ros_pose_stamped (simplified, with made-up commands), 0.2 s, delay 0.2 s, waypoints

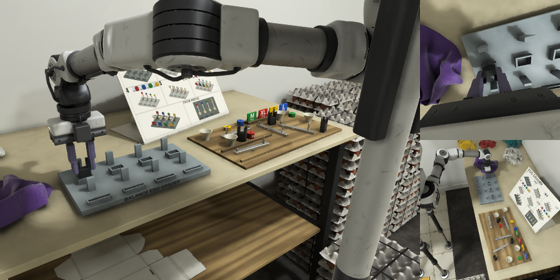R 601 502 59, 0 0 -100, 20 -98 0, 28. Base. Camera -153 518 423, 84 -38 -39, -41 -91 1
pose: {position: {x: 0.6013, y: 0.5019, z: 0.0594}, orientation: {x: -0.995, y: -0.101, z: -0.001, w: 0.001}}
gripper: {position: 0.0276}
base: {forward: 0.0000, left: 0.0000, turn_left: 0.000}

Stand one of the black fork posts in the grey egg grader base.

pose: {position: {x: 0.6013, y: 0.5019, z: 0.0544}, orientation: {x: -0.995, y: -0.101, z: -0.002, w: 0.001}}
gripper: {position: 0.0177}
base: {forward: 0.0007, left: -0.0004, turn_left: 0.000}
